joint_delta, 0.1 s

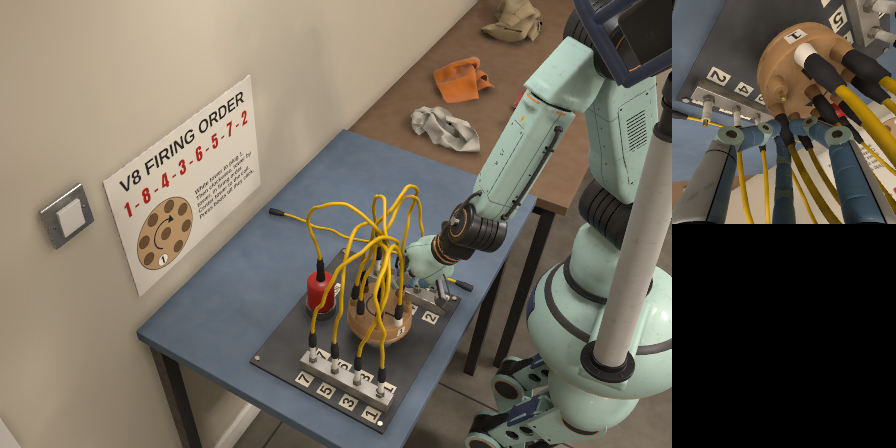R joints -51 11 140 -78 31 108, 303 224 972, 49 -7 -87, 85 25 46, 11, tips 0 -13 146, 13 8 146, -10 6 146. Torso joints 292. Base. Camera 1 1007 1904, 37 -63 -69, -86 -52 1

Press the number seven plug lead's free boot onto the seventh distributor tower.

R501502500496499503505t500496500i503502500m497502500
